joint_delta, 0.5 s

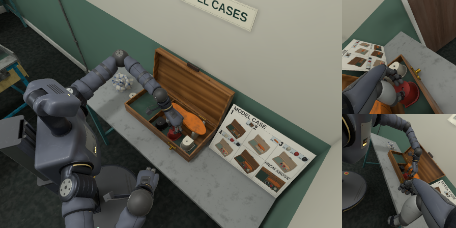R joints 121 92 -85 129 130 -84 -24, 307 -280 271, 0 0 -100, 34 94 0, 76, tips 15 1 125, 21 92 126, 4 93 126, -12 93 122, -27 92 108. L joints 100 36 -105 103 92 -42 7, 526 35 104, 1 -1 -100, -49 87 -1, 17, tips 14 -31 124, 24 -62 125, 6 -64 125, -10 -40 66, -21 -39 60. Torso joints 606. Base. Camera 321 -561 1122, 18 56 -81, 95 -30 0

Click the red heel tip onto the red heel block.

R499493499492500499499500t500500500i500500500m500500500r500500500l500502500 L486495488492495510495508t500503501i500495501m500497501r500500500l500500499 T498 B500500500
